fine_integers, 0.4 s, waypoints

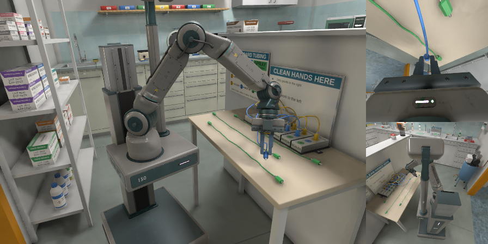R 436 328 774, 30 -33 -89, 78 63 3, 16. Base. Camera 884 -295 1193, -79 48 -37, 53 84 -5
43565,32767,77435,11719,24305,-2430,1574,0,0,0

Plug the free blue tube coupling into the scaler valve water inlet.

43941,38956,79551,15745,26413,-124,0,-2,8,-3
